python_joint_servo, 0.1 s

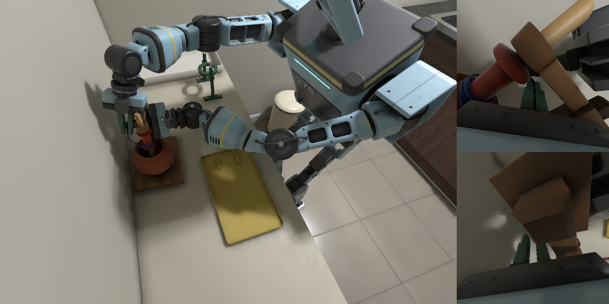R joints 124 12 -85 36 93 -74 142, 756 -138 210, 32 24 -91, -86 48 -18, 13. L joints 93 -17 -67 45 -37 -42 -53, 744 -168 197, 97 -25 1, -20 -74 64, 2. Torso joints 377. Base. Camera 716 418 765, -30 -49 -82, -88 48 3
right.servo_j([2.170, 0.202, -1.481, 0.636, 1.621, -1.298, 2.473])
right.gripper.move(0.013)
left.servo_j([1.626, -0.296, -1.173, 0.794, -0.647, -0.730, -0.928])
left.gripper.move(0.002)
torso.move(0.377)
base.move(0.000, 0.000, 0.000)

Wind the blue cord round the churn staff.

right.gripper.move(0.018)
left.gripper.move(0.000)
